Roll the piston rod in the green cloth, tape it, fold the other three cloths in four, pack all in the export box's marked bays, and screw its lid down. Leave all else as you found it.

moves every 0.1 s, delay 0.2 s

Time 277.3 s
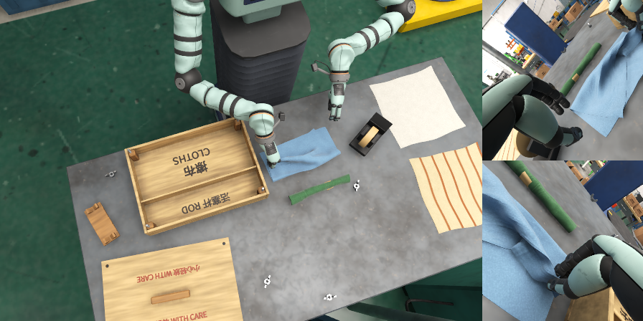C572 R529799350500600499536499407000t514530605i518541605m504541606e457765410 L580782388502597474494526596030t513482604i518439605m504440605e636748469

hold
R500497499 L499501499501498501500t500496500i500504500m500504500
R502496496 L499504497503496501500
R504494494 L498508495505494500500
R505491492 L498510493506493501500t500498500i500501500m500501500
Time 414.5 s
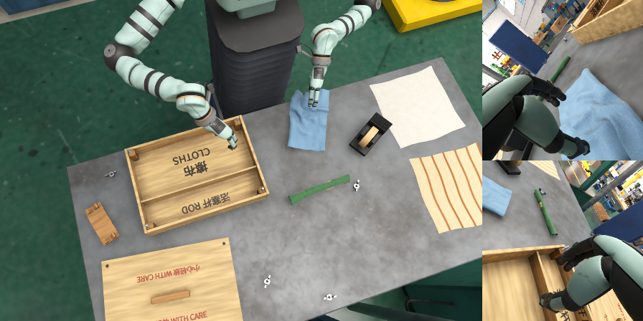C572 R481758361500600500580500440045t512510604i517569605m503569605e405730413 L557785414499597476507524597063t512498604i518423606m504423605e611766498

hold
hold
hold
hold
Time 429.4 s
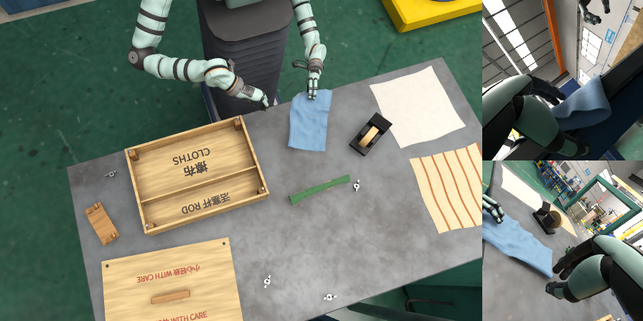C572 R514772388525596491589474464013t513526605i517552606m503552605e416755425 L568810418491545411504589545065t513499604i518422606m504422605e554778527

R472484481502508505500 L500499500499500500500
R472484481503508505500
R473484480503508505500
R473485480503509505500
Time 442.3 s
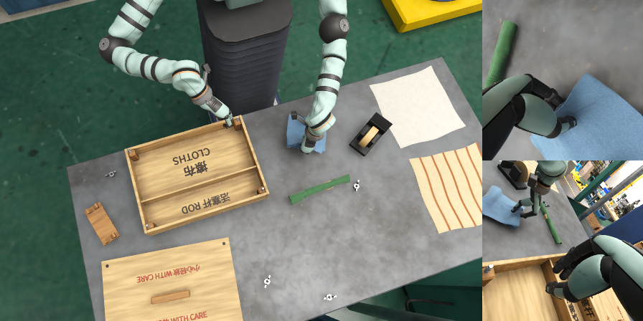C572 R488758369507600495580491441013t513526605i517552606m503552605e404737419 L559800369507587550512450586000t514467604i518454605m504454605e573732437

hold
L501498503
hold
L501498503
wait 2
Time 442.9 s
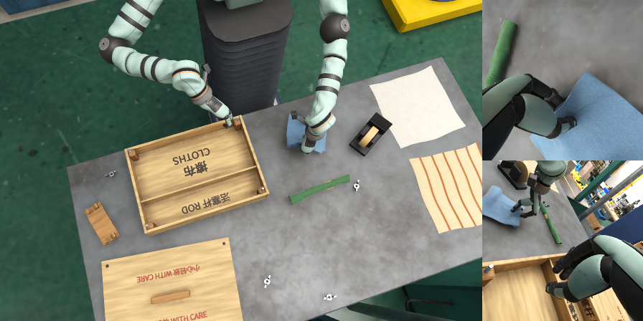C572 R488758369507600495580491441013t513526605i517552606m503552605e404737419 L559800369507587550512450586000t514467604i518454605m504454605e574733437

L502498502
L504498502
L505498501
L505498501
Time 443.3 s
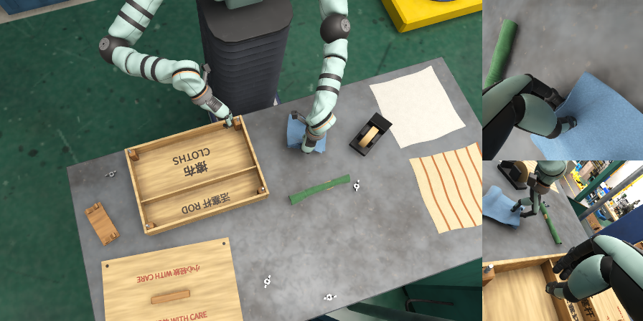C572 R487758369507600495580491441013t513526605i517552606m503552605e404737419 L560800369507587550512450586000t514467604i518454605m504454605e574733437

L503498502
L502498503500499500500
hold
hold
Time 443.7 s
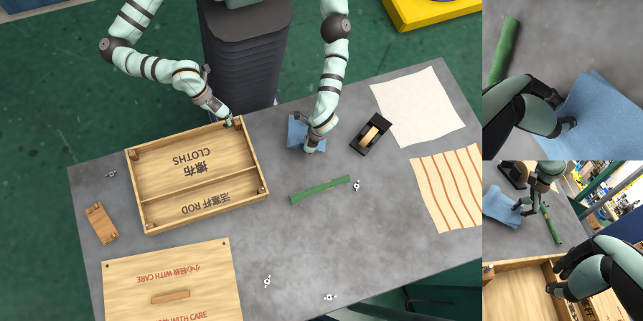C572 R488758369507600495580491441013t513526605i517552606m503552605e404737419 L561800369506587550512450586000t514467604i518454605m504454605e575732437

L500497502t500495499
L500496501t499502500i500497500m500495500
Lt499515501i500485501m500485501
L500497501t499524501i500479501m500482501
L501496502t500523500i500479500m500480500
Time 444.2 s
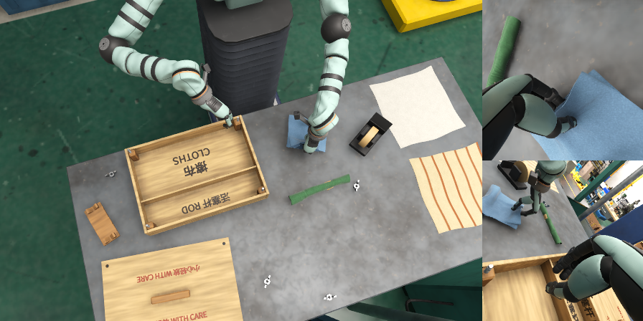C572 R488758369507600495580491441013t513526605i517552606m503552605e404737419 L561800368506587550512450586007t513469604i518450605m504449605e574732437

L501496502
L500497502
L500496501t500502500
hold
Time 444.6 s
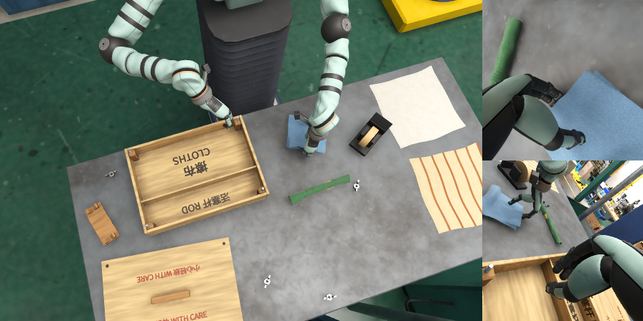C572 R488758369507600495580491441013t513526605i517552606m503552605e404737419 L561799368506587550512450586047t513491604i518431605m504431605e574732437

L500496502
L500496502
L501496502
hold
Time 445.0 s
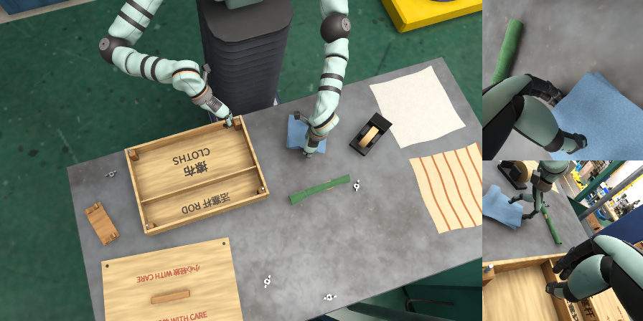C572 R487758369507600495580491441013t513526605i517552606m503552605e404737419 L561798368506587550512450586050t513492604i518429605m504430605e574731436

L500497501
L500497501
hold
hold
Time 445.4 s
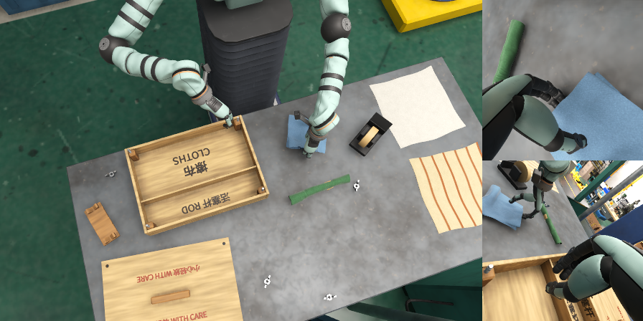C572 R488758369507600495580491441013t513526605i517552606m503552605e404737419 L561798367506586550512450586050t513492604i518429605m504430605e573730436

hold
R508500505500504500500t500495500i500505500m500505500 L501498502499500500500t500505500i500495500m500495500
R516502509500508500500t500489500i500511500m500511500 L501498501498500500500
R524505513500512500500t500484500i500516500m500515500 L501498500497500500500
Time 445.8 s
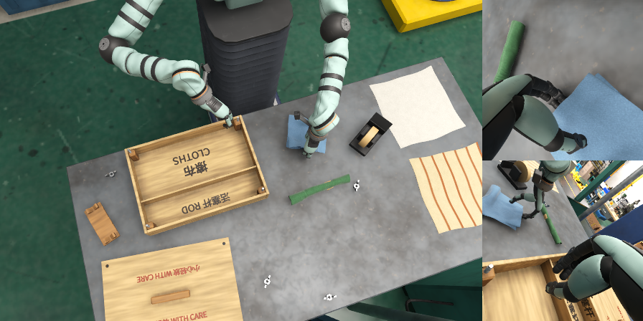C572 R489759370507600495579491439015t513525605i517553605m503553605e405737419 L561797367506587549512450586051t513492604i518429605m504429605e574731436

R530507516500515500500t500482500i500518500m500516500 L500498500497500500500
R532507518500516500500t500486500i500514500m500514500 L500498499497500501500
R533506518500516500500 L500497499496500501500
R533507518500517500500e541520492 L500496499496500501500
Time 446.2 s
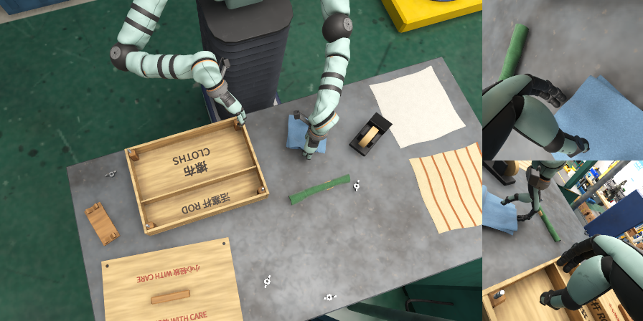C572 R500762376505600493564492424051t513507605i518572606m503571605e414742415 L560797366506589546512454588059t513496604i518425605m504425605e576732437

R531507517500516500500 L500493499495500501500
R524504513500512500500 L501482499492498501500
R515502509500508500500 L502472502490497501500
R507500506 L506468512489495501500e542504518
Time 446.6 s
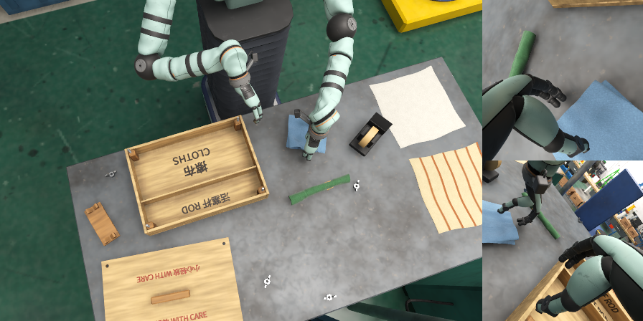C572 R513766382504600493545492411059t513503605i518575606m503575605e431750413 L560794364505593538511462592059t513496604i518425605m504425605e582734439

L510470523488493501500e548505525
L513474530488493501500
L514477532489493501500
L514478533490492501500
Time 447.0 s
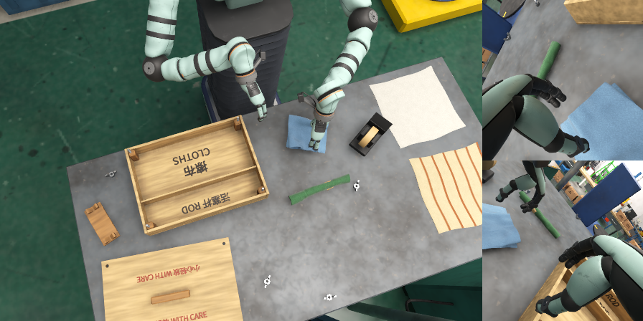C572 R515766384504600493543492410059t513503605i518575606m503575605e433751413 L565780374501598518502482598059t513496604i518425605m504425605e602736450

L512478533490492500500
L506480534491493500500
L500482535491493500500
L495483536492492499500
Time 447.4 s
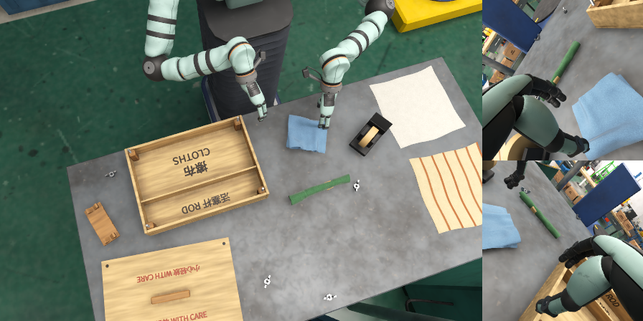C572 R515766384504600493543492410059t513503605i518575606m503575605e433751413 L569773386500600504492496600059t513496604i518425605m504425605e615738463

L492484534493493499500
L493488526495495499500
L496492516497496499500
L498495508
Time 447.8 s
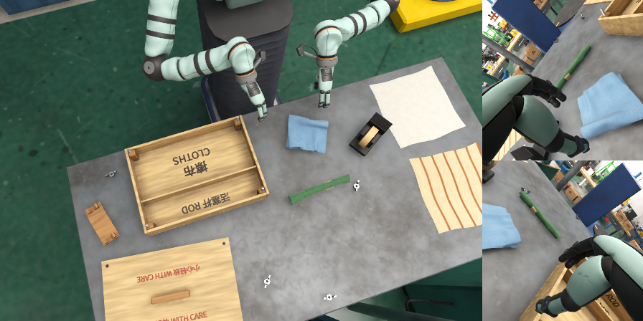C572 R515766384504600493543492410059t513503605i518575606m503575605e433751413 L566766400501600492481508598059t513496604i518425605m504425605e619739471

hold
hold
hold
hold
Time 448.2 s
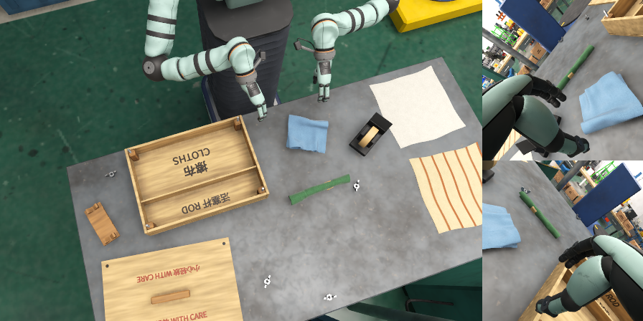C572 R515766384504600493543492410059t513503605i518575606m503575605e433751413 L566766401502600491480509598059t513496604i518425605m504425605e619740471

hold
R499498501 L499499500
L498500499
hold
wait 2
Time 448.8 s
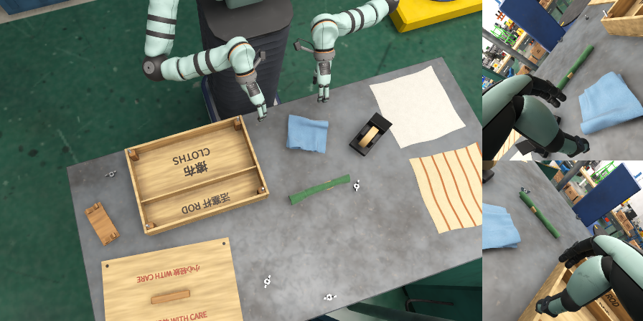C572 R515766384504600493543492410059t513503605i518575606m503575605e433751413 L565766400502600492480509598059t513496604i518425605m504425605e619740471

B500501500
B500506500
B499514500
B499523500
B500531500
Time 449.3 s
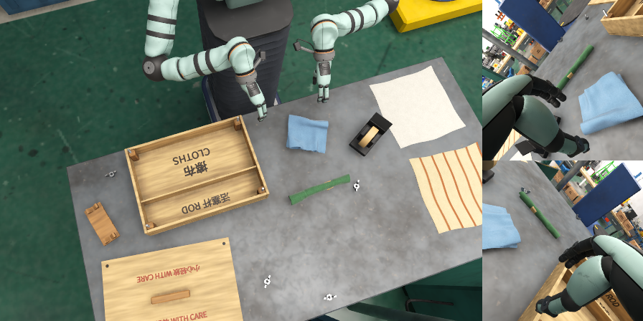C572 R516766384504600493543492410059t513503605i518575606m503575605e436751414 L567766401502600492480508598059t513496604i518425605m504425605e622740472

B500538500
B499544500
B499550500
B499555500
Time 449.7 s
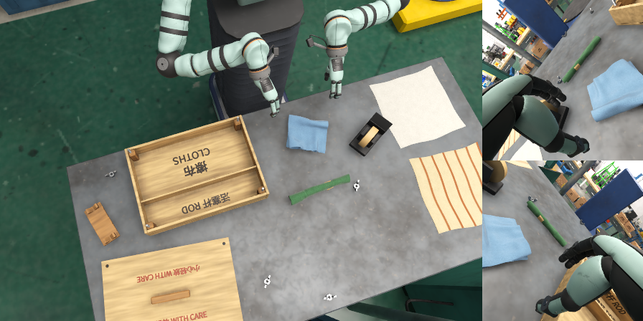C572 R533766390504600493543492410059t513503605i518575606m503575605e452751419 L583766407502600492480509598059t513496604i518425605m504425605e637740477

B499560501
B499564501
B499567500
B498569500
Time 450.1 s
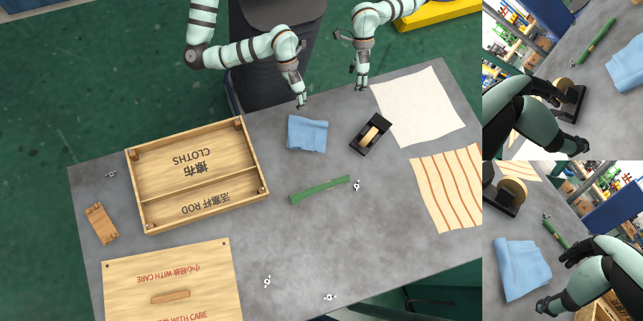C572 R553766397504600493543492410059t513503605i518575606m503575605e476751428 L604766414502600492480509598059t513496604i518425605m504425605e662740486

B498570501
B499570501
B499569500
B499567500
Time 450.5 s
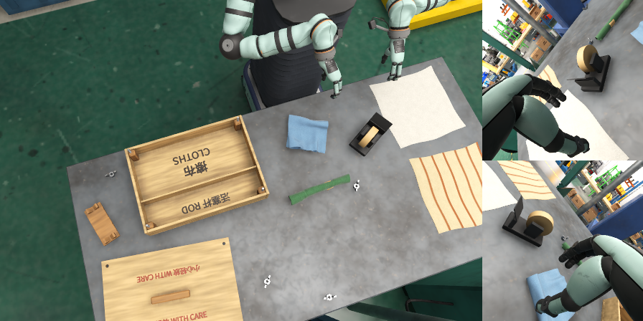C572 R587766409504600492543492410059t513503605i518575606m503575605e505751438 L637766426502600492480509598059t513496604i518425605m504425605e691740496

B499564500
B499561500
B499557500
B499551500
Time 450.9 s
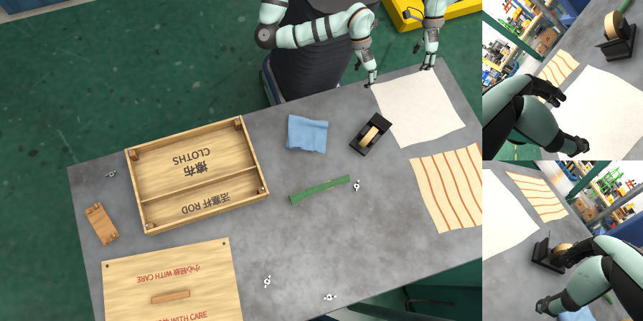C572 R611766417503600492543492410059t513503605i518575606m503575605e532751447 L661766434502600492480509598059t513496604i518425605m504425605e718740506

B499545501
R496499500 B499538501
B499531500
B500524500
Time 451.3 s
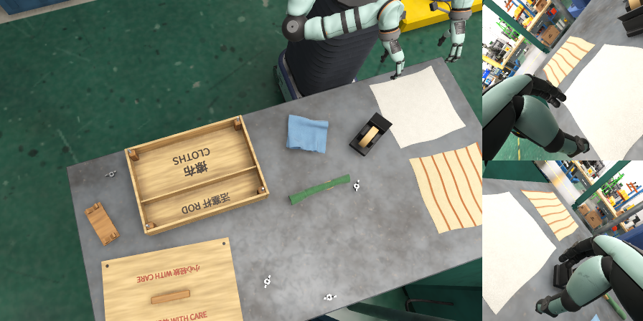C572 R632766425503600492543492410059t513503605i518575606m503575605e551751454 L682766442502600491480509598059t513496604i518425605m504425605e737740512

B500516500
B500508500
hold
hold
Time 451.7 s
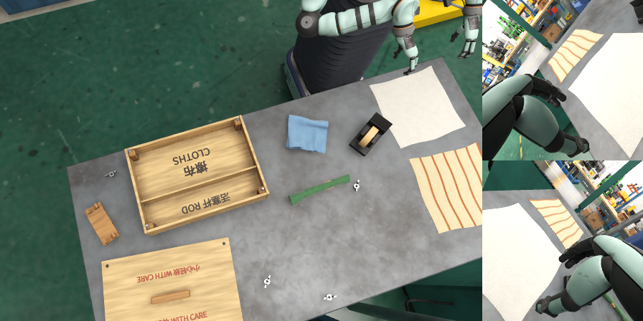C572 R640766428503600492543492410059t513503605i518575606m503575605e558751457 L691766445502600492480509598059t513496604i518425605m504425605e744740515

hold
hold
hold
R501504502501499501500 L499505501502501500500
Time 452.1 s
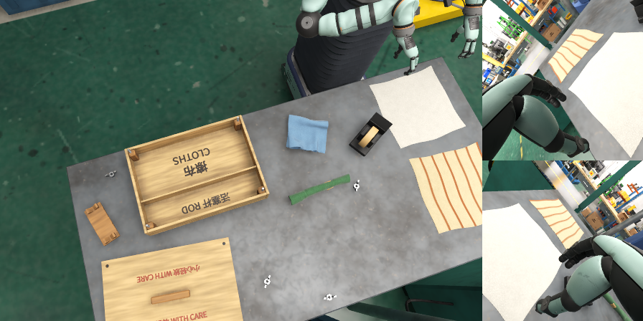C572 R640766428504600493543492410059t513503605i518575606m503575605e559751456 L690766445502600492480509598059t513496604i518425605m504425605e744740515

R500511502503498502500 L495511500504502501500
R498518501505498503500 L491517499506502501500
R498523501507497503500 L489523498507503501500
R498526501508497504500 L488525498508504501500
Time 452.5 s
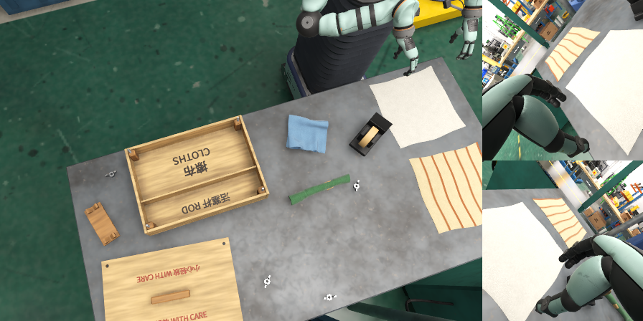C572 R640770428501600496545496411059t513503605i518575606m503575605e558752457 L689770445501600496482504598059t513496604i518425605m504425605e742741514

R499526502507497504500 L489526499508504501500
R499525502507497504500 L489526499508503501500
R499525502507497504500 L489525499508503501500
R499526502507497503500 L490525499507504501500
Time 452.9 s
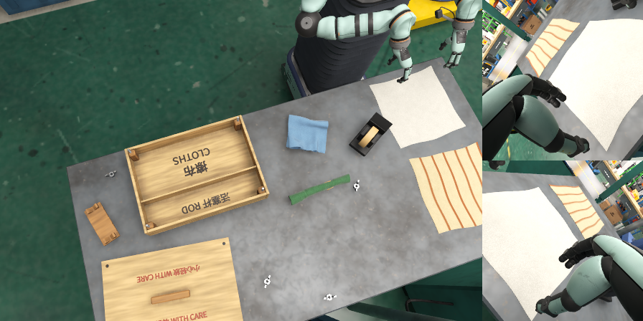C572 R639782429495600507549508413059t513503605i518575606m503575605e558753459 L684782444500600508487492599059t513496604i518425605m504425605e737745511

R499526502506497503500 L491526499507503502500
R500526502504498502500 L493527499505502501500
R500526501502499501500 L496525500
R499520501 L499519501
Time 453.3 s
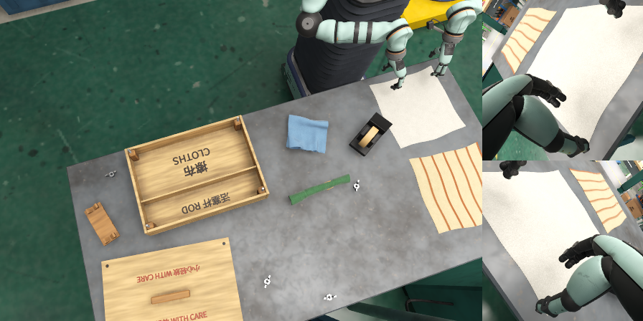C572 R639794429489598516552520417059t513503605i518575606m503575605e560755460 L680794443498598520492480598059t513496604i518425605m504425605e732749509

R500511502 L500511501500500500500
R500504501 L500504501
L500500501
hold
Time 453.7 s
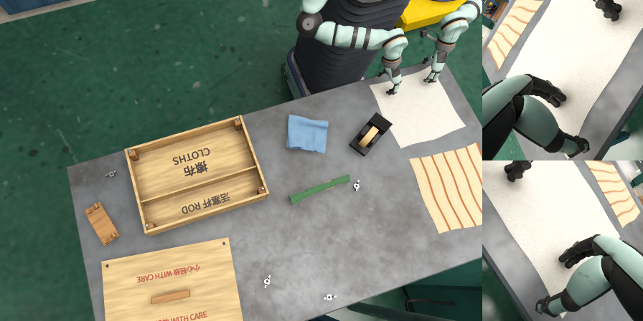C572 R639801429489598517552521417059t513503605i517575606m503575605e560757462 L680802443499598521492479598059t513496604i518425605m504425605e731751510

Rm500501500
Ri501501500 L500500501
R499500504499500499500 L499500504498500500500
R497500507497500498500i501502499 L498501507496500500500m499499501
R496501511494500497500 L498502511494500500500i500500501
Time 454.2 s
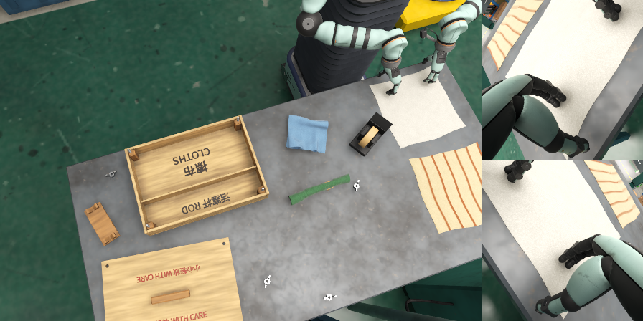C572 R639802429489598517552520417059t513503605i518575606m503575605e559757463 L679802443499598520492480598059t513496604i518425605m504425605e731752511

R496502514493500496500 L497502514492500499500
R495502515492500495500i499500500 L496503516491500499500
R494503514491500495500m501500500 L496504516490500500500
R495503514491500494500 L496504515489500500500m501501500
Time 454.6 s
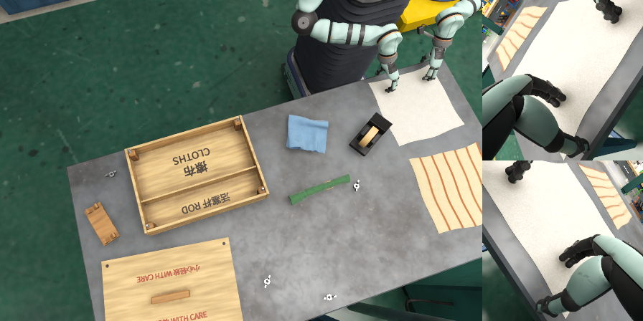C572 R637803434495600508553509416060t513503605i518576605m503576605e554760468 L678802447500600509492491599061t513497604i518424606m503423605e733755518

R495504515490500493500 L496504515488500499500
R495504514488500493500 L496505515487500499500i500500499
R495504514487500492500m500498501 L496505515486500499500m500502500e502508522
R495504515487500492500 L496505515485500499500
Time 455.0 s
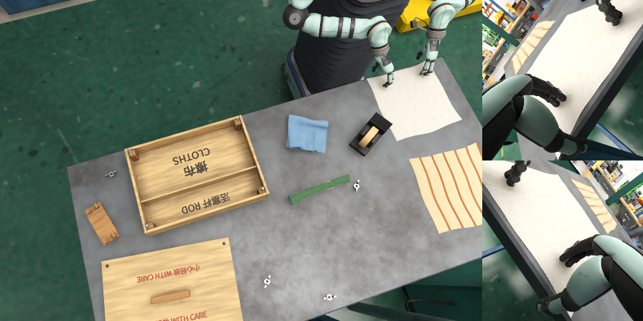C572 R635804439505600492553491416061t513503605i517576605m504577605e547764477 L677804452501600491492509599061t513497604i518424606m503423605e733760528

R495504514488500492500e487504521 L496505514486500500500m500503500
R496503511491500494500m499498500 L496504511489500500500
R498502507494500496500 L498502507493500500500
L499501504497500500500m500503500
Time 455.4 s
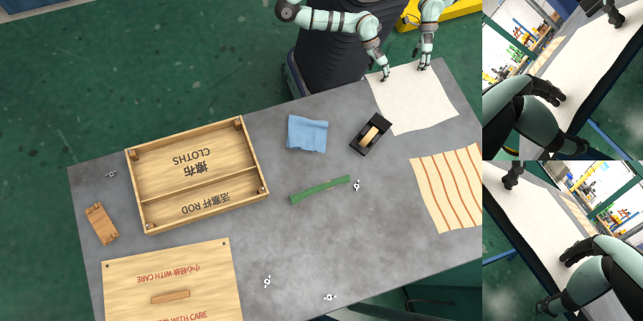C572 R634806444517595473551469420060t513503605i517576605m504576606e541766486 L675806458502595468493532595061t513497604i518424605m503423605e733763537

Rm500498500
Rm500497500 Lm500504500
Lm501504501
L500499501500500500500
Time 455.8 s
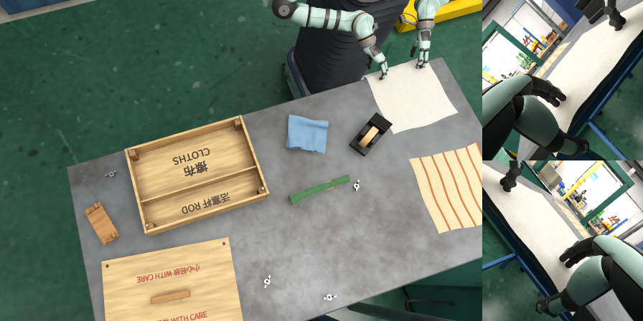C572 R634807445518594471550466421060t513503605i517576605m503576605e540766487 L674807458502594466493534594061t513497604i518424605m503423605e733764538

R499499501497500499500 L500499501497500500500i500501501m501505501
R499498501494500497500 L500498501494500500500
R500498500491501494500 L500498501490500499500
R500499500488501492500m500501500 L501499500486500499500m500501500
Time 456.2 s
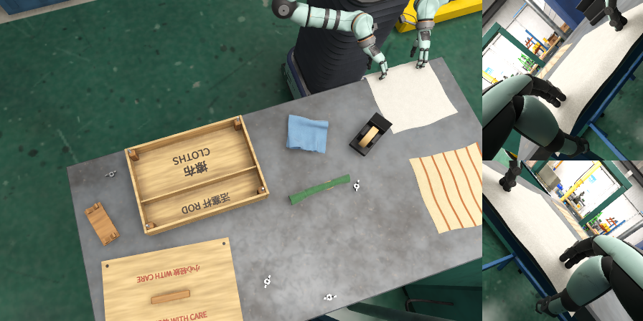C572 R633807445520592467550461422059t513503605i517576605m503574605e540767489 L674807458502592461493539592059t513497604i518424606m504426606e733764539

R500500501487500492500 L500501500485500499500m499498499e496504508
R501502500487500492500m500502500 L500502500485500499500i500500499m499497499
R501503499487500492500e502504511 L500502499485500499500
R500503499487500492500 L500503499485500499500m500498500
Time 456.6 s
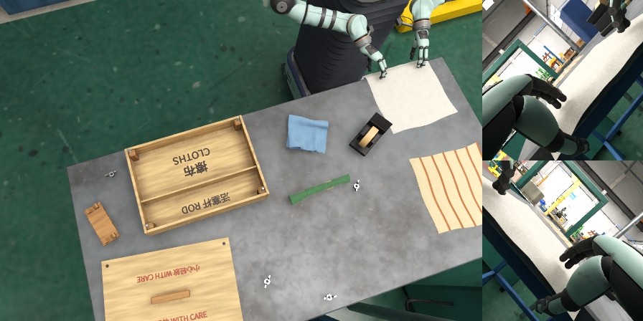C572 R634807444531582451543442431059t513503605i517576605m503575605e539769496 L675807457504582442494558581059t513497604i518425606m504426605e731766543

R501503499487500492500 L500503498485500499500i500499500
R501503499487500493500 L500504499485500499500
R501503499487500493500 L500503499485500499500
R501503498487500492500 L500503498484500499500
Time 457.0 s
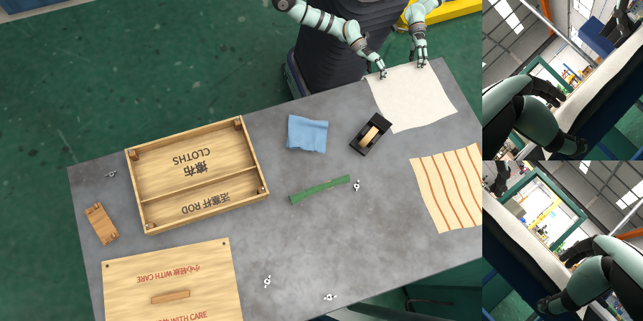C572 R635808443539567437535425444060t513503605i517576605m503576605e541771500 L675809456506567426495575566060t513497604i518424605m503424605e727769545

R501503498487500492500 L500503498485500500500e488507495
R501503499488500492500 L500503499486500499500
R501502500491499494500 L500502499489500499500
R501500500494499497500 L500501499493500500500
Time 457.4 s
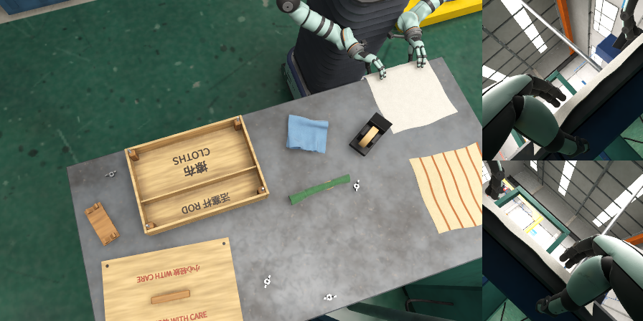C572 R635810442546548426525412459060t513503605i517576605m503576605e547773500 L675810455507548412496588548060t513497604i518424605m503424605e721772544

R501499500497500498500
hold
hold
hold
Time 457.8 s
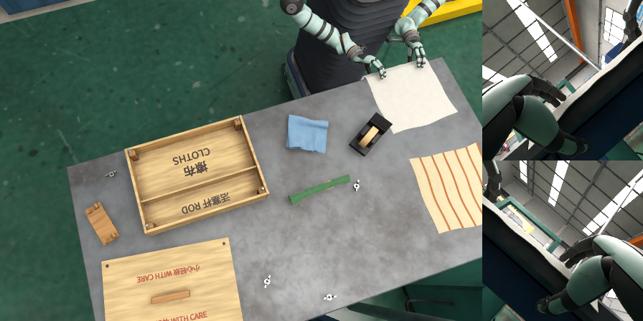C572 R636810441549542423522409464060t513503605i517576605m503576605e549774499 L675810454506542410497591542060t513497604i518424605m503424605e719773543

hold
hold
R500499500 L501498500
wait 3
R499497501t500503500i500494501m500495500 L499498502t500494500i500506500m500505500
R499496501 L499496502
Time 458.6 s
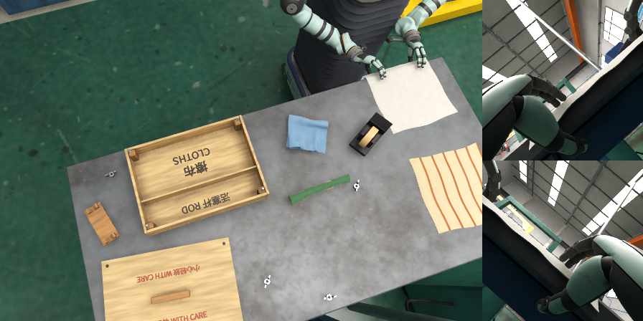C572 R636810441548542423522409464060t513503605i517576605m503576605e549774499 L675810454507542410497591542060t513497604i518424605m503424605e720773543

R499496502501500501500i500494500m500495500 L500495502m500505500
R499496502t500503500m500495500 L500496502t500495500i500505500m500505500
R499496502t500503500i500497500m500495500 L500496503501500500500t500495500i500505500m500505500
R499495502i500495500m500495500 L500496503i500505500m500505500
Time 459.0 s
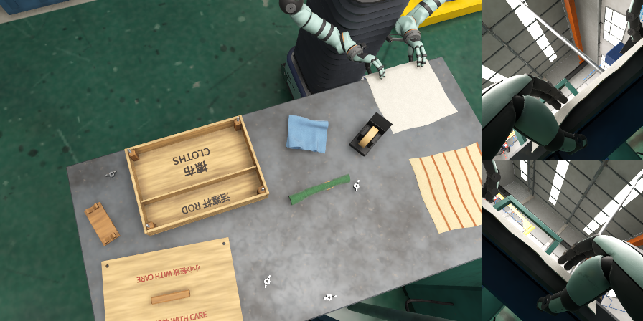C572 R635809442548543424523410463051t513506605i517570605m503570606e547774499 L675809455507542410497591542048t513491604i518430605m504430605e720772544

R499495502t500503500m500495500 L500496502t500496500i500505500m500505500
R499496502t500503500i500495500m500495500 L500496502t500496500i500505500m500505500
R499496502501500500500t500503500i500495500m500494500 L500496502501500500500t500496500i500505500m500505500
R499496502t500504500i500495500m500494500 L500496502t500496500i500505500m500505500
